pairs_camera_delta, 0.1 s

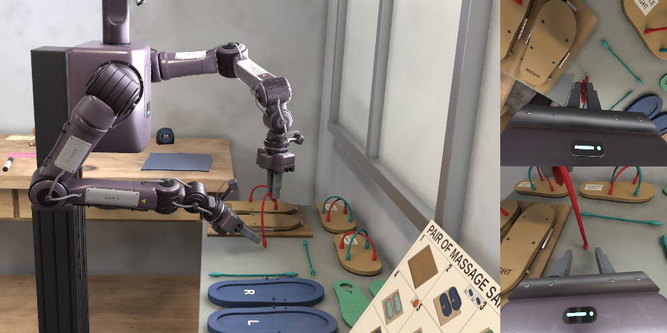R 8 190 1652, 74 52 42, 33 26 -91, 44. L 65 74 1660, -4 96 26, 60 24 -76, 10. Base. Camera 657, 4 -96 -26

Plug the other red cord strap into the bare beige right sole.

R: position x=+22 y=+6 z=+6 | L: position x=+12 y=+0 z=-1 rotation rx=+0.0 ry=+0.1 rz=-0.1 grip=-10 | base forward=+0 left=+0 turn_left=+0.0
